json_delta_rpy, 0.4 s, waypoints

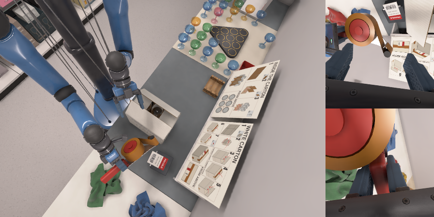R 658 -151 311, 70 3 -71, 71 8 70, 26. L 484 24 426, 67 -19 -72, 12 98 -14, 89. Base. Camera 715 -29 1105, -22 24 -94, 58 81 7

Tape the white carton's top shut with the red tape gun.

{"right": {"position": {"x": 10.0, "y": 7.2, "z": 55.9}, "rotation": {"roll": -7.5, "pitch": -10.0, "yaw": 12.4}, "grip": 0.00}, "left": {"position": {"x": -7.4, "y": -14.5, "z": 7.2}, "rotation": {"roll": 7.9, "pitch": -3.3, "yaw": -7.3}}, "base": {"forward": 0.1, "left": 0.0, "turn_left": 0.0}}
